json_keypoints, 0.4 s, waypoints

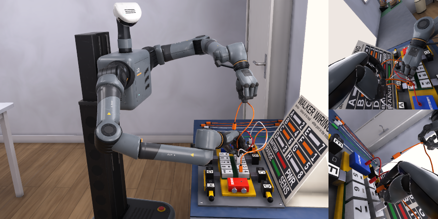R 577 -191 75, 46 32 -83, 28 83 48, 0, tips 12 40 122, 24 57 127, 6 50 124, -13 48 121. L 598 -108 258, 0 0 -100, -53 85 0, 0, tips 18 -38 108, 24 -50 109, 6 -45 64, -14 -43 56. Base. Camera 609 -1358 623, -26 92 -30, 97 26 -5
{"right": {"points": [521.3, -228.7, 174.3, 573.9, -198.8, 70.1, 579.5, -182.2, 79.6], "thumb": [11.8, 39.8, 121.7], "index": [24.4, 57.2, 126.5], "middle": [5.6, 50.2, 123.6], "ring": [-12.6, 47.9, 121.3]}, "left": {"points": [598.1, -108.0, 378.2, 593.2, -100.0, 258.2, 603.7, -117.0, 258.3], "thumb": [17.7, -38.0, 107.6], "index": [24.2, -50.2, 109.0], "middle": [5.6, -44.7, 63.6], "ring": [-13.5, -42.6, 56.3]}, "base": [0.0, 0.0, 0.000]}

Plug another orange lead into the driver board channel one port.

{"right": {"points": [520.9, -229.1, 166.8, 573.4, -198.9, 62.8, 579.1, -182.3, 72.4], "thumb": [20.0, 67.5, 108.8], "index": [22.4, 31.8, 115.3], "middle": [5.6, 43.3, 120.0], "ring": [-12.9, 49.2, 121.2]}, "left": {"points": [598.0, -108.7, 378.2, 593.2, -100.1, 258.2, 603.7, -117.1, 258.2], "thumb": [18.7, -48.2, 102.4], "index": [23.2, -40.3, 102.0], "middle": [5.6, -43.5, 65.0], "ring": [-13.4, -42.4, 56.5]}}
